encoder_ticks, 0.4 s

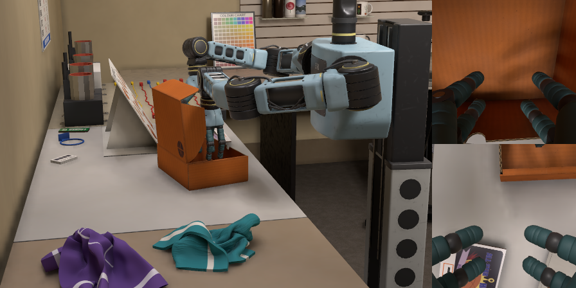R joints 49 74 -39 106 93 -102 8, 425 -356 124, -4 16 -99, 94 35 2, 37, tips 19 -27 111, 19 26 111, -19 27 111, -19 -26 111. L joints 80 -18 -86 64 -102 89 12, 401 -184 58, 2 -5 -100, 36 -93 5, 53, tips 19 39 135, 19 -30 136, -19 -31 136, -19 29 135. Torso joints 648. Base. Camera 457 1659 575, -4 -96 -26, -100 4 -2
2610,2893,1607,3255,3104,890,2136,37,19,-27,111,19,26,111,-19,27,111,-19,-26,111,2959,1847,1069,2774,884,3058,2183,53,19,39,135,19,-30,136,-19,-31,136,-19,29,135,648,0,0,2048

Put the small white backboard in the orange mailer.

2600,2917,1581,3339,2981,881,2486,37,19,-27,111,19,27,110,-19,27,111,-19,-27,110,3023,2014,1137,3111,982,3189,2609,81,19,49,131,19,-48,131,-19,-49,131,-19,49,131,649,0,0,2048
